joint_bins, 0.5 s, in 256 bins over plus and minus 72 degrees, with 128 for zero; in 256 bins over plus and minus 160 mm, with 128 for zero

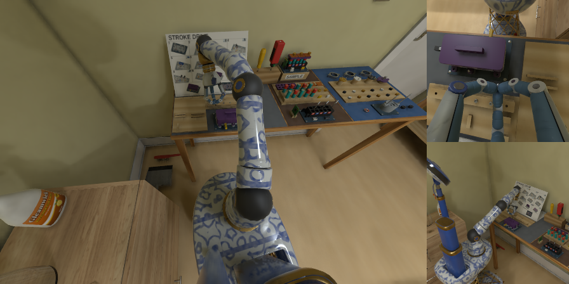R joints 18 57 47 49 -34 115 -41, 546 -16 57, -49 -8 -87, 45 83 -33, 3, tips 0 -9 133, 8 5 133, -8 5 132. Torso joints 361. Base. Head -14 57. Camera 7 134 562, 52 -13 -84, -25 -97 0

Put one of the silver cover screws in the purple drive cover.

132 126 128 141 130 121 131 0 128 128 128 128 128 128 128 128 128 128 128 128 128 128 128
